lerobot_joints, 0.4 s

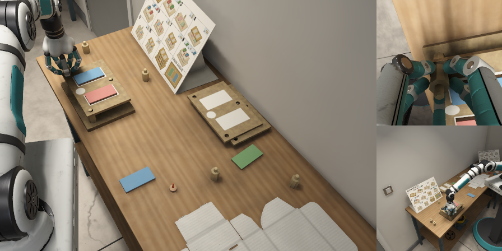R joints -87 65 56 0 58 131, 92 706 97, 0 0 -100, 72 -69 0, 30, tips 0 -23 146, 22 -7 147, 13 19 147, -14 19 146, -22 -7 146. Torso joints 802. Base. Camera 306 -334 984, 15 62 -77, 98 -19 4
{"j1.pos": -87.4, "j2.pos": 65.5, "j3.pos": 56.3, "j4.pos": -0.2, "j5.pos": 57.8, "j6.pos": 131.2, "grip.pos": 19, "thumb_x.pos": 0.0, "thumb_y.pos": -23.2, "thumb_z.pos": 146.5, "index_x.pos": 21.6, "index_y.pos": -7.2, "index_z.pos": 146.7, "middle_x.pos": 13.3, "middle_y.pos": 18.6, "middle_z.pos": 146.8, "ring_x.pos": -13.5, "ring_y.pos": 18.9, "ring_z.pos": 146.4, "little_x.pos": -22.2, "little_y.pos": -7.0, "little_z.pos": 146.2, "t1.pos": 802.3, "forward.pos": 0.0, "left.pos": 0.0, "turn_left.pos": 0.0}

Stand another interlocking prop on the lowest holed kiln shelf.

{"j1.pos": -87.0, "j2.pos": 60.1, "j3.pos": 59.4, "j4.pos": -0.2, "j5.pos": 60.1, "j6.pos": 130.7, "grip.pos": 26, "thumb_x.pos": 0.0, "thumb_y.pos": -28.6, "thumb_z.pos": 146.5, "index_x.pos": 27.8, "index_y.pos": -9.1, "index_z.pos": 146.6, "middle_x.pos": 17.4, "middle_y.pos": 23.3, "middle_z.pos": 146.7, "ring_x.pos": -17.4, "ring_y.pos": 23.5, "ring_z.pos": 146.3, "little_x.pos": -27.2, "little_y.pos": -9.0, "little_z.pos": 146.1, "t1.pos": 802.4, "forward.pos": -0.1, "left.pos": 0.1, "turn_left.pos": 0.0}
